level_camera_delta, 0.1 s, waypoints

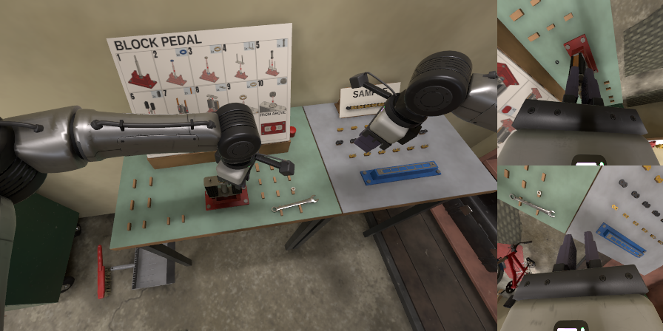R 267 401 296, -13 98 11, 64 0 77, 17. L -21 467 235, 0 100 0, -43 0 -90, 10. Base. Head -8 60. Camera 604, 0 87 50, 100 0 0

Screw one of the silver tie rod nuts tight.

R500500500500500500500 L499500498500516500491 B500500501
